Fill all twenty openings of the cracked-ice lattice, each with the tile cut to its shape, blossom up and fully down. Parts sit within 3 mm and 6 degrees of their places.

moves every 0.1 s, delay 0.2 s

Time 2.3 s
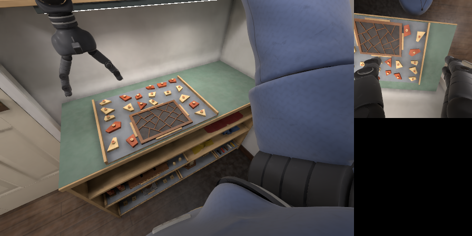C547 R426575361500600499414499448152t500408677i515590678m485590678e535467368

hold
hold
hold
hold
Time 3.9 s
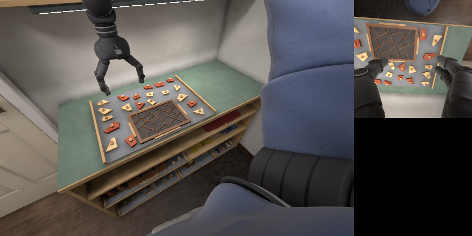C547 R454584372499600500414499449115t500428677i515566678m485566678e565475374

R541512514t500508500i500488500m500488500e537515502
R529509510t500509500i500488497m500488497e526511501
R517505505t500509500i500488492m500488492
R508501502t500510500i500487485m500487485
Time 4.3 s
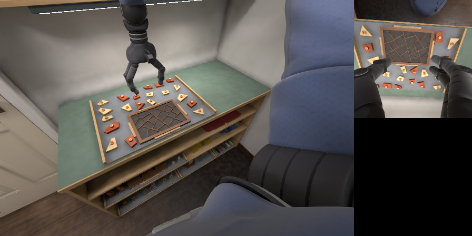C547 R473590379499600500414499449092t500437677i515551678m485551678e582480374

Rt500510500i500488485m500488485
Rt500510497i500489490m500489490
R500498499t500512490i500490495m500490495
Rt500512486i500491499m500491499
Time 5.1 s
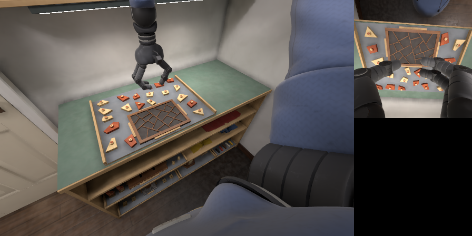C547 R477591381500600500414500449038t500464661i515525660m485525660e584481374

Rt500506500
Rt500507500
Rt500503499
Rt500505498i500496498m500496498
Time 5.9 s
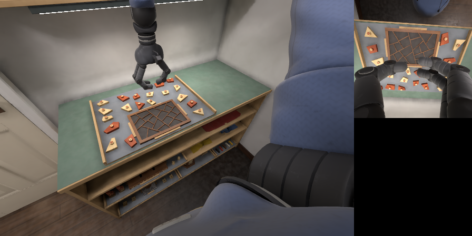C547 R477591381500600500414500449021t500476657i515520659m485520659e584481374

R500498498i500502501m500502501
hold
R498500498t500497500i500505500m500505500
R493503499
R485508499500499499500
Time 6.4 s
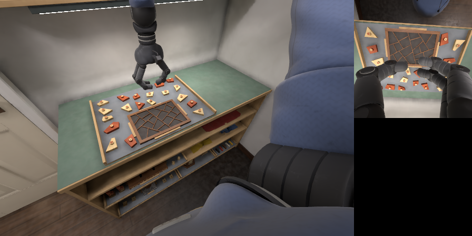C547 R477591381500600500414500449022t500477659i515521660m485521660e584481374

R474516500500498499500
R464523500500497500500
R456528501501496501500e455510513
R452531501501496501500e450511513
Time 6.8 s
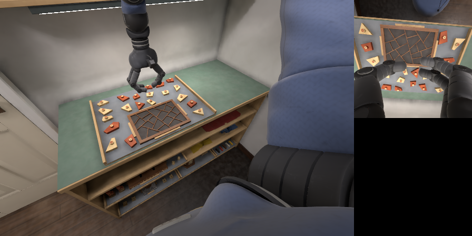C547 R467598381501600500415500447029t500474659i515525660m485525660e572483378

R451532501501496501500e448515513
R451532501500495501500e448519512
R451532501500495501500e449520510
R451532501501496501500e449521508
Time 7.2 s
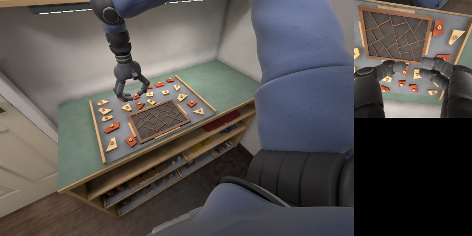C547 R447611382501600500419501442029t500474659i515525660m485525660e549487383

R451532501501496501500e449522506
R451533501501496501500e449525505
R450537501501496501500e450528504
R451537501501495501500e449529501
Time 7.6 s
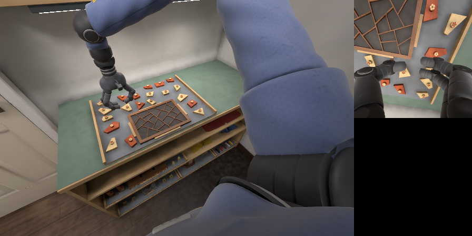C547 R427625383501600499422501437029t500474659i515525660m485525660e527495385

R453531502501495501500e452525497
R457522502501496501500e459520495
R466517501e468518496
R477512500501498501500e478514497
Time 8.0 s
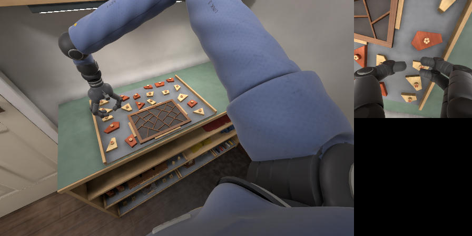C547 R408639383501600499427501432029t500474659i515525660m485525660e506505383

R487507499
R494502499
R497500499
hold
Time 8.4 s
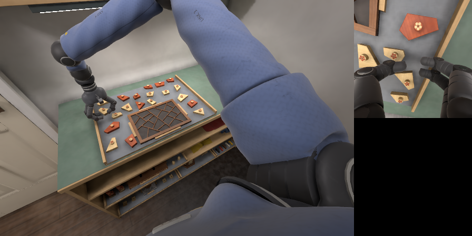C547 R401643384501600500428501431029t500474659i515525660m485525660e500508382

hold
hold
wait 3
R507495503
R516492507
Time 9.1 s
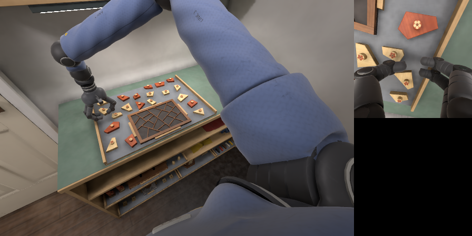C547 R401643384501600500428500431029t500474659i515525660m485525660e500509382

R525495512
R530502513e526501510
R523504510e519503508
R512502505500500500500e510502504
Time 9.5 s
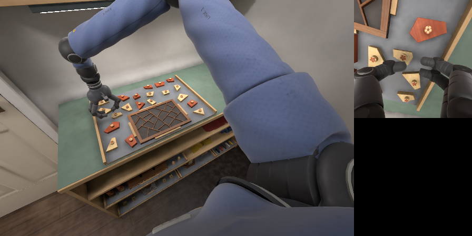C547 R410642389500600500428500431029t500474659i515525660m485525660e509507385

R504501501
hold
hold
hold
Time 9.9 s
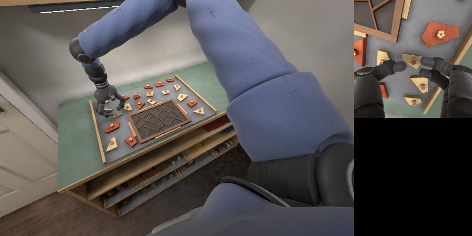C547 R413643390500600500428500431029t500474659i515525660m485525660e512507386

hold
hold
hold
R500505499t500507500i500495500m500495500
R500511499
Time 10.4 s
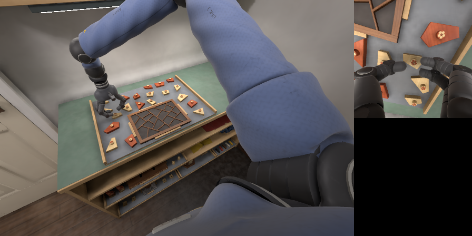C547 R413643390500600500428500431029t500474659i515525660m485525660e512507386

R500513499i500495500m500495500
R500509499t500503500i500495500m500495500
R500505499t500502500i500495500m500495500
Rt500502500i500495500m500495500
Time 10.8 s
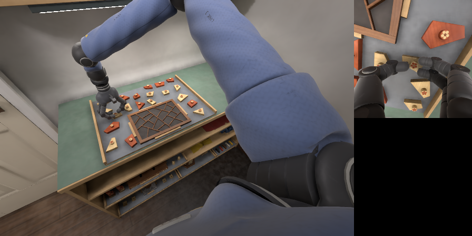C547 R413648390500600500428500431017t500480659i515520660m485520660e511510387

Rt500503500i500495500m500495500
Rt500503500i500495500m500495500
Rt500504500i500495500m500495500
Rt500499500i500500499m500499500
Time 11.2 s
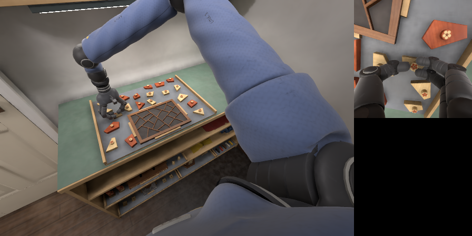C547 R413649390500600500428500431009t500483659i515514660m485514660e511511387

Rt500501498i500499499m500499499
hold
R500499499t500503498i500498499m500499499
R500498499t500502500i500498500
R499496499t500502500
R499494498
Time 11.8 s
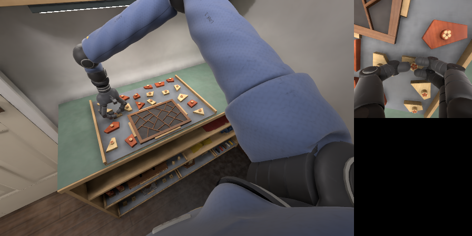C547 R414649390500600500428500431007t500483658i515513660m485513660e511511387

R500490498
R500486499t500502499i500498499m500498500
R500484499e501493498
R500485499e501491497
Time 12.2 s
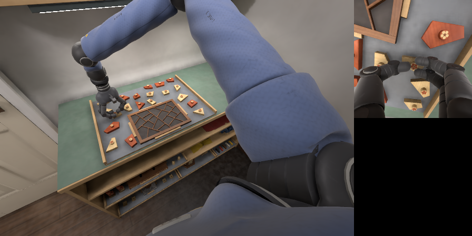C547 R413645390500600500428500431007t500483659i515513660m485513660e512509387

R500488499
R500492498
hold
hold
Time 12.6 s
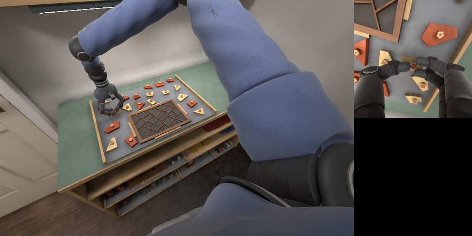C547 R413641390500600500428500431007t500483659i515513660m485513660e512506386

R499498499
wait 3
R506495501500503500500
R514492503500506500500
R527493507500512501500
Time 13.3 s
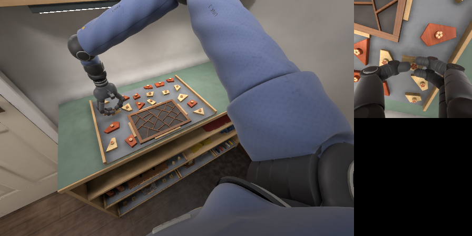C547 R414640391500600500427500432007t500483659i515513660m485513660e513505386

R539496510500518500500e538503511
R550499514500523500500e547505512
R555499516500525500500e552506511
R558500517500527500500e557509510
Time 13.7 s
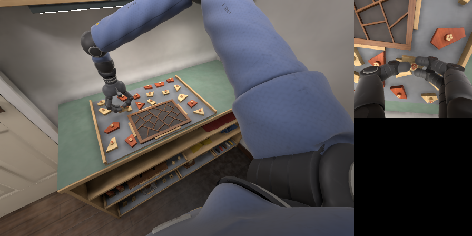C547 R429639395500600500413500451007t500483659i515513660m485513660e529506389

R559499517500527500500e557509507
R559499516500527499500e556510505
R558498517500527499500e556509502
R558498517500527500500e555509499
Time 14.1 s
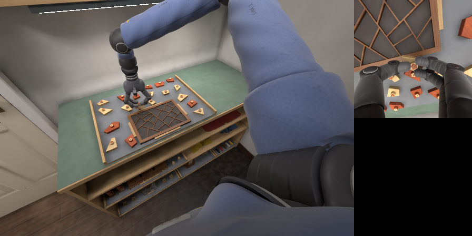C547 R453639403499600501401500488007t500483659i515513660m485513660e553508392

R558499516500526500500e555510497
R556499516500526500500e554510495
R553500515500525499500e548511494
R543502512500520499500e538512495
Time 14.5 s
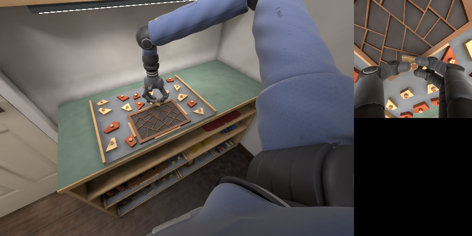C547 R477639411499600501404499527007t500483659i515513660m485513660e577512391

R531504509500514499500e528509496
R518506505500509499500
R509505502500505499500
R503503500
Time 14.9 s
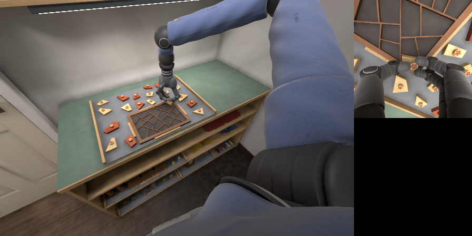C547 R491641415499600500412499548007t500483659i515513660m485513660e589515389

hold
hold
hold
hold
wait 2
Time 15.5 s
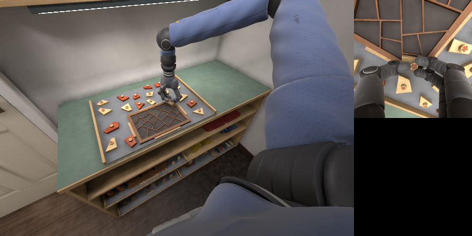C547 R492642415500600500413500549007t500483659i515513660m485513660e590516389

R500503499
R500507500501500500500
R500509500
R500508499
R500506498
R500504499
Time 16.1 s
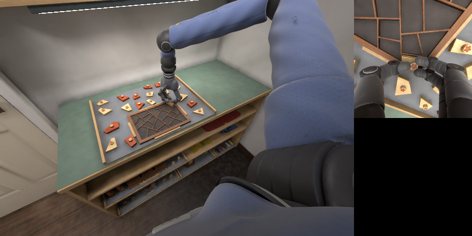C547 R492646416500600501413500549007t500483659i515513660m485513660e589518390

hold
hold
hold
Rt500501500i500498499
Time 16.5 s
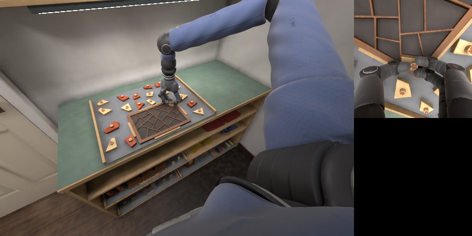C547 R492647416500600501413500549007t500483658i515513660m485513660e589519390

R499498499i500499500m500499500
Rt500499500i500501500m500501500
Rt500498500i500502500m500502500
Rt500496500i500504500m500504500
R500497498t500495500i500505500m500505500
R500492498t500490500i500511500m500511500
R500487500t500494500i500509500
R501485505500499500500
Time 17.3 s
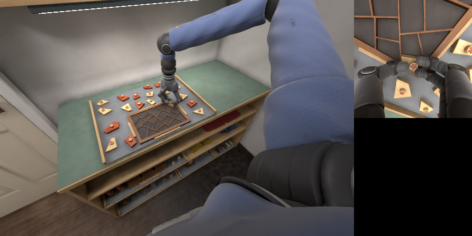C547 R493647416500600501413500549016t500479659i515517660m485517660e590518390

R503487514500497500500e498496499
R506491528500494500500e496497500
R508494542500491500500e494498501
R511496555500488500500
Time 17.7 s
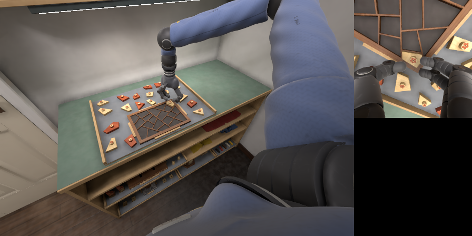C547 R493642420500600501411500546029t500474658i515525660m485525660e590516389

R513497561500487500500e489512507
R514498562500487500500e487517509
R513500558501488500500
R510502548502490500500
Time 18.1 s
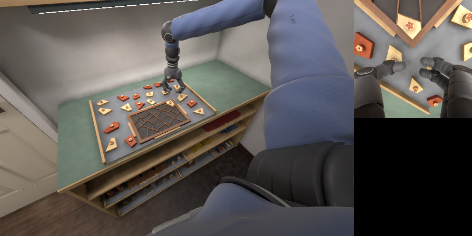C547 R498641444500600499405500531029t500474659i515525660m485525660e586519391

R507504535502492499500
R504503520502495499500
R502502509
R501500502
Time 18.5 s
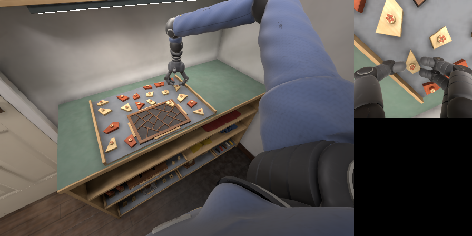C547 R502643462500600499402500518029t500474659i515525660m485525660e580521393

hold
hold
R500499499500500500500
hold
